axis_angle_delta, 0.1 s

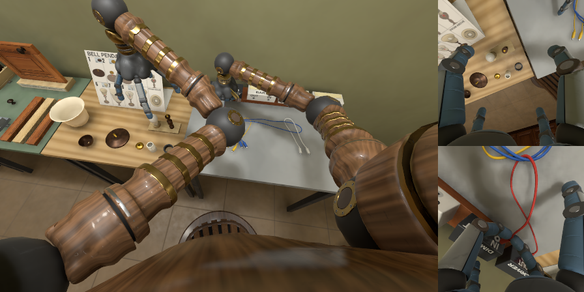R 778 -167 57, 21 -7 -98, 31 95 0, 3, tips 0 -11 163, 132 0 168, 0 11 164, -131 0 168. L 657 166 287, 0 0 -100, 0 -100 0, 195, tips 0 110 179, 110 0 179, 0 -110 179, -110 0 179. Base. Camera 103 -14 799, 47 -8 -88, -18 -98 0

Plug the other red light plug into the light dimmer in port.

right position: 0.0 0.0 -0.1; rotation: 0.08 0.07 -0.99 0.5; gripper: 0.0; thumb: 0.0 0.3 -0.2; index: 0.0 0.0 0.0; middle: -0.1 -0.4 -0.3; ring: 0.0 0.0 0.0
left position: 0.0 0.0 0.0
